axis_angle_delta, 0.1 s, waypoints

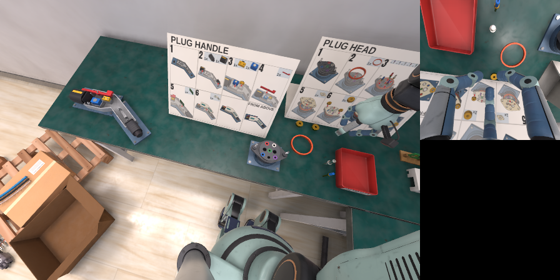R 436 -63 139, 0 1 -100, 14 99 1, 30, tips 0 -23 146, 20 11 146, -20 11 146. Base. Camera 27 235 642, 32 16 -93, 45 -90 0

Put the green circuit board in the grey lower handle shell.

position: 1.8 -6.5 0.0; rotation: -0.03 0.01 -1.00 22.5; gripper: 3.0; thumb: 0.0 0.0 0.0; index: 0.0 0.1 0.0; middle: 0.0 0.0 0.0
base: 0.0 0.1 0.0
